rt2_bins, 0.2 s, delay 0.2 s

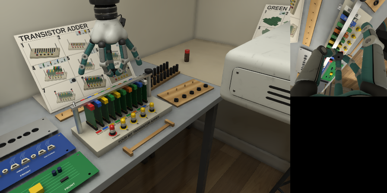R 534 156 191, 0 0 -100, -91 42 0, 20, tips 0 -18 146, 90 -29 145, 11 15 146, -11 14 146, -91 -29 145. Base. Camera 29 491 441, 64 -58 -50, -69 -72 -4

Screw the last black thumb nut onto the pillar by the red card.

0 132 164 127 129 128 172 246 128 128 128 128 128 128 128 128 128 128 128 128 128 128 128 128 128 128
